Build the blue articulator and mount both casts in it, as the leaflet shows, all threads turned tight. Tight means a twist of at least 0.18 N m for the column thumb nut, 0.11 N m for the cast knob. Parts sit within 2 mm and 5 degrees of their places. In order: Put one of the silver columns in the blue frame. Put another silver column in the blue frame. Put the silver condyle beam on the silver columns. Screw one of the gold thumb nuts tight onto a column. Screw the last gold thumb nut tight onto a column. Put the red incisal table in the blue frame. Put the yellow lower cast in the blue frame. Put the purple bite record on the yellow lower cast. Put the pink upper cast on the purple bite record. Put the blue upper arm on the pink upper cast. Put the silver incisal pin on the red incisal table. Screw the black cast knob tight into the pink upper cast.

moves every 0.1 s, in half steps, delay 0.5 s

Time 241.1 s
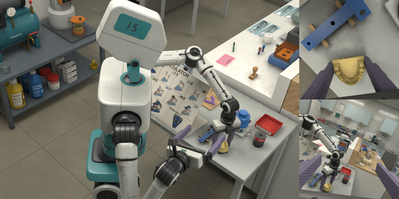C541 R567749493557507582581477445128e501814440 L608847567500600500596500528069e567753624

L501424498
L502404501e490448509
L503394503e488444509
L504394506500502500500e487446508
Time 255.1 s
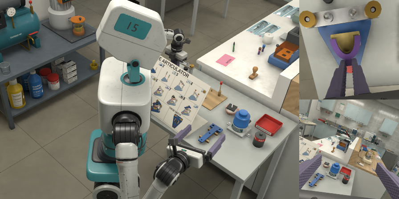C541 R568749493557507582581477445128e502814440 L555836700499600500573500432013e481762690

L500500500500500500540
L500500500500500500540
L500500500500500500540
L500500500500500500529
hold
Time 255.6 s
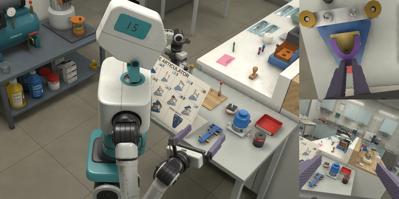C541 R568749493557507582581477445128e501814440 L555836700500600500573500432013e481762690

hold
hold
hold
hold
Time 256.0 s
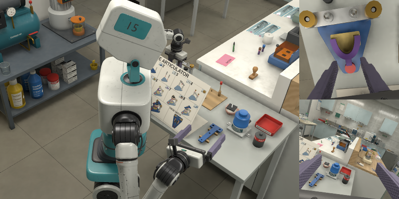C541 R568749493557507582581477445128e501814440 L555836700500600499573500432053e481762690

hold
L503480497
L512460491
L533456472500498500500
L557464454500496500500
L571474443500496500500
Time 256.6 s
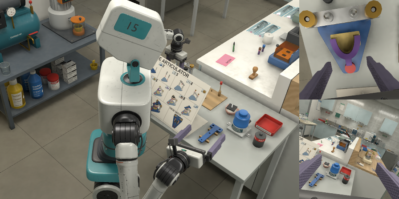C541 R567749493557507582581477445128e501814440 L555836700500600499573500432082e481762690

L576486436500496500500
L579492435500496500500
L580496435500496500500
L580498435500496500500
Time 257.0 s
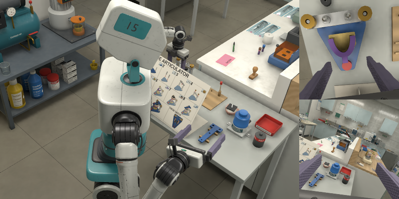C541 R567749493557507582581477445128e501814440 L558830697500600499573499432082e483761690

L579498435500496500500
L580498435501496498500e585478471
L579500435501496498500e585478464
L580498435499496497500
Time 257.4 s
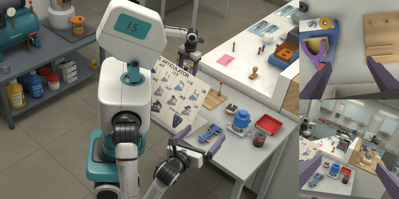C541 R567749493557507582581477445128e501814440 L575826683500600500576500434082e500755690

L579498435498496499500
L580498435500496500500
L580500435501496498500
L579504435501496498500
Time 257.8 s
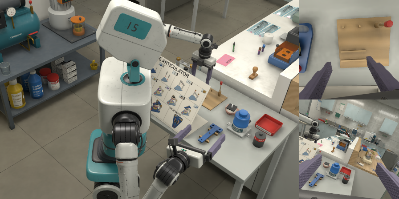C541 R567749493558507582580477445128e501814440 L592826669499600500578501437082e519751685

L578508436501496498500e571504426
L572514441e563510425
L562520450501498498500e553518428
L541528468e536522447
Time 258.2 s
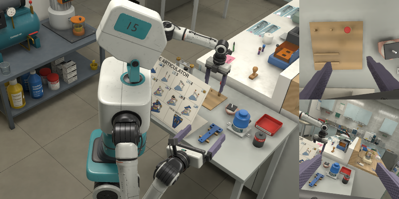C541 R567749493558507581580477445128e501814440 L610825655499600500580501439082e538749674

L526528482501498498500e520518467
L511518493e507508487
hold
hold
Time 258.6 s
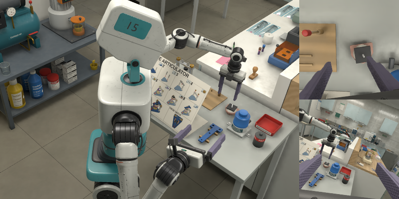C541 R568749493558507581580477445128e501814440 L626827640499600500581500442082e554750657

hold
L501520503498500499478
L502540505
L501546504
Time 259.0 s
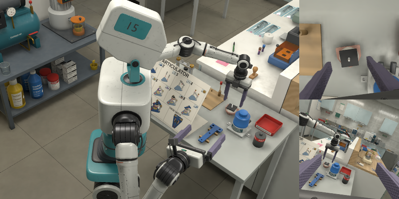C541 R568749493557507582581477445128e501814440 L633832635500600500582501443082e560754648

L502538501
L500520500
L500506500
hold
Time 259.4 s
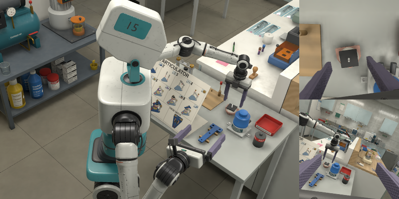C541 R567749493557507582581477445128e501814440 L633833635500600500582500443082e560755649

hold
hold
hold
L500500500500500500460
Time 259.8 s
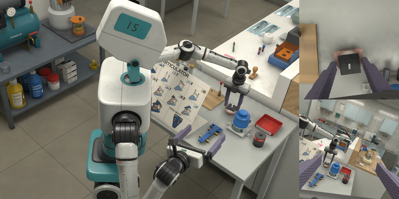C541 R568749493557507582581477445128e501814440 L633842636500600499582500443060e560759648

L500500500500500500460
L500500500500500500460
L500500500500500500460
L500500500500500500490
L500500500500500500490
L500500500500500500490
hold
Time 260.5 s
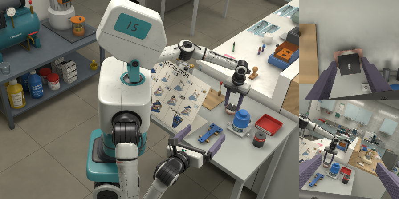C541 R567749493557507582581477445128e501814440 L633842636500600500582500443048e560759648

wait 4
L497478503
L490458511500502500500
L470448530
L448454550500502500500e454464571
L437462564499504502500e439466576
L429472568e433480574
L428478570499504502500e426484569
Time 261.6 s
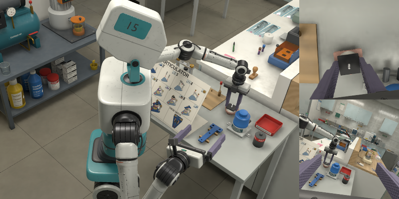C541 R568749493557507582581477445128e501814440 L633840636500600500582500443047e560758649

L428480570
L428482572499504502500
L428484572
L428484572500504500500
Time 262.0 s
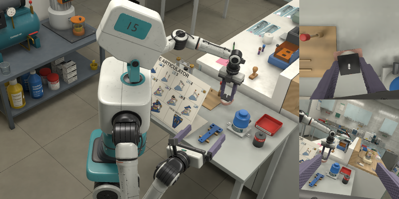C541 R568749493557507582581477445128e501814440 L625831644501600500581499441047e550751662

L428484572500504500500
L428484572499504502500
L428484572
L428484572499504502500
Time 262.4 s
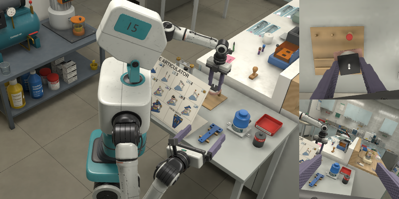C541 R568749493557507582581477445128e502814440 L607826662500600500579499439047e534749677

L428486572
L428488572500504500500
L428492570502504501500
L432500565
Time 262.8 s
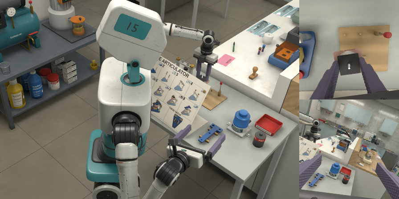C541 R567749493557507582581477445128e502814440 L592823678501600499577499436047e516751686

L441510558502502501500
L460520541500502500500
L477524524500502500500
L490516511
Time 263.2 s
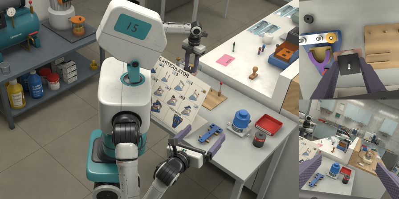C541 R568749493557507582581477445128e502814440 L578820692500600499576499435047e500755690

hold
hold
hold
hold
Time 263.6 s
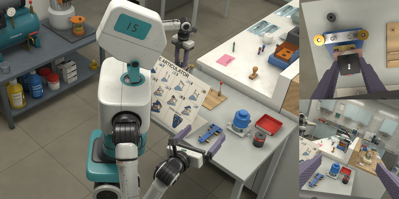C541 R567749493557507582581477445128e502814440 L563822706501600499574499433047e490759690

hold
L503498499
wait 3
L500506500499500502500
L501512503
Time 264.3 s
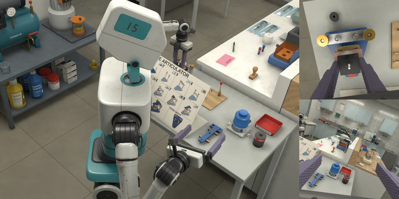C541 R568749493557507582581477445128e502814440 L562824707500600499574499432047e489759690

L501514503
L500510500502500501500
L498506499
hold
hold
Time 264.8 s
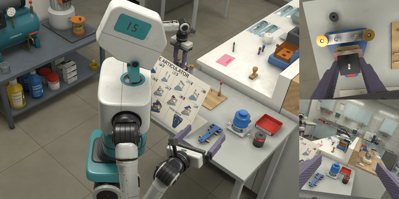C541 R567749493557507582581477445128e502814440 L562824707500600499574499432047e489759690

hold
L500502500499500502513
hold
hold
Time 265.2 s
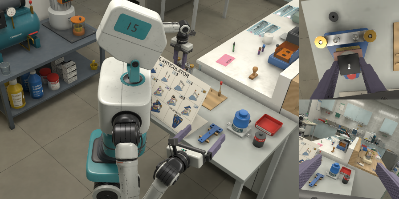C541 R567749493557507582581477445128e502814440 L562827708500600500574500432047e490759690

hold
hold
hold
hold
hold
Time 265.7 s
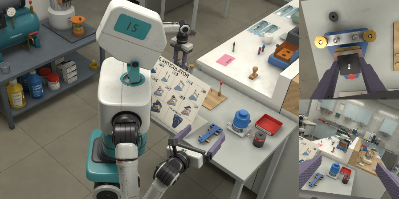C541 R567749493557507582581477445128e502814440 L562827708499600499574500432047e490759690

hold
L500474500
L500450500
L498446499
L500456500
L500474500
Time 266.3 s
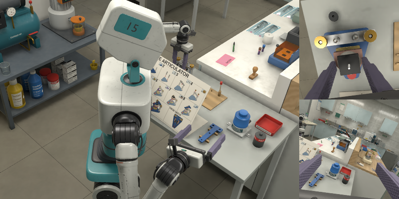C541 R567749493557507582581477445128e502814440 L562827708499600499574500432060e490759690

hold
hold
hold
hold
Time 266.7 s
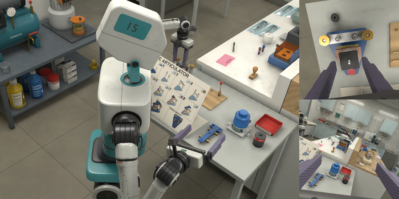C541 R567749493557507582581477445128e502814440 L562820708499600499574500432060e490758690

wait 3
L508484488501500498478
L518466473503500497500
L533462448504502495500
L546470429504502495500
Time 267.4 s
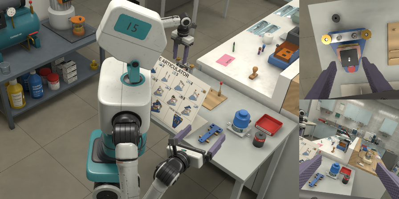C541 R567749493557507582581477445128e502814440 L562816708499600499574500432060e490758690

L555480418506500496500
L557486412506500494500e543480494
L557490412506500494500e545476493
L557492412505500493500e552474491
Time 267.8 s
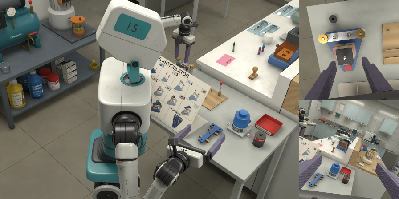C541 R567749493557507582581477445128e502814440 L565811703501600501574500432060e491758690

L557494412505500493500e555474488
L557494412506502494500
L557494412506502494500
L559494411505500493500
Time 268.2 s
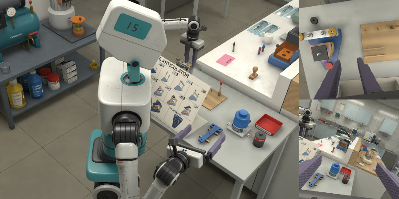C541 R568749493557507582581477445128e502814440 L577807685505600506573501432038e499754690

L559494413505500491500
L557494412507500492500
L557494412506502494500e574472452
L557492412505502493500e573472445
